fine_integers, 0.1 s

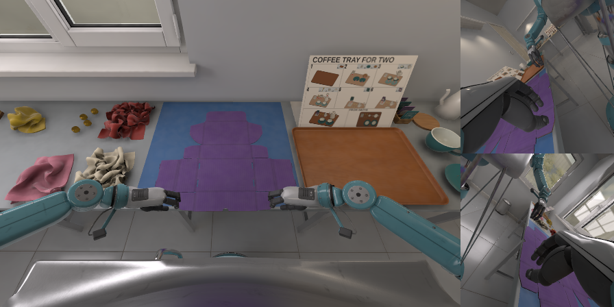R 301 -154 849, 8 30 -95, 22 92 31, 20, tips 15 29 124, 21 64 125, 4 64 125. L 298 189 849, 8 -30 -95, -23 92 -31, 20, tips 15 -29 125, 22 -64 125, 4 -64 125. Base. Head 0 56. Camera 110 -1 1427, 56 0 -83, 0 -100 0
30110,-15402,84915,3658,30375,4854,1975,1511,2929,12424,2133,6385,12488,369,6422,12527,29840,18858,84929,-3737,30407,-4815,2029,1513,-2890,12461,2163,-6418,12508,419,-6420,12550,0,0,0,-2,9807

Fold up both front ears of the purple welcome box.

30414,-15325,84813,3665,30419,4828,2003,1497,2924,12426,2125,6343,12494,365,6439,12534,30135,18943,84782,-3751,30451,-4826,2028,1566,-2844,12412,2162,-6422,12506,416,-6414,12547,3109,653,129,3,9803
